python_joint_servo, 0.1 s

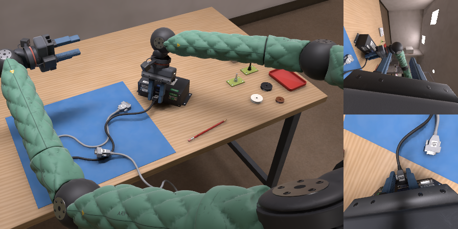R joints 73 1 -84 51 -87 83 -89, 896 194 41, -25 23 -94, 69 72 -1, 29. L joints 48 33 -10 58 -60 90 0, 961 432 270, 17 -99 -1, -25 -5 97, 50. Torso joints 719. Camera -109 539 948, 68 -28 -68, -36 -93 2
right.servo_j([1.276, 0.015, -1.463, 0.887, -1.524, 1.445, -1.550])
right.gripper.move(0.029)
left.servo_j([0.832, 0.572, -0.171, 1.011, -1.056, 1.575, -0.007])
left.gripper.move(0.050)
torso.move(0.719)

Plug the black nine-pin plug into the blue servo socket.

right.servo_j([1.276, 0.014, -1.464, 0.886, -1.523, 1.446, -1.549])
right.gripper.move(0.042)
left.servo_j([0.832, 0.572, -0.171, 1.010, -1.056, 1.576, -0.008])
